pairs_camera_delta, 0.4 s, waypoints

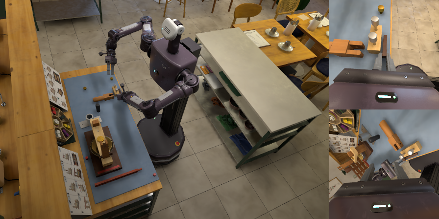R -413 -277 1766, -5 99 12, 19 -11 98, 56. L -347 -116 1876, -37 -12 92, 91 -24 34, 11. Base. Camera 1490, 13 -60 -79

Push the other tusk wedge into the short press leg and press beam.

R: position x=+0 y=+0 z=+0 rotation rx=+0.2 ry=-0.1 rz=+0.0 | L: position x=+35 y=-21 z=-47 rotation rx=+1.0 ry=-4.8 rz=-6.7 grip=-11 | base forward=+0 left=-1 turn_left=+0.0
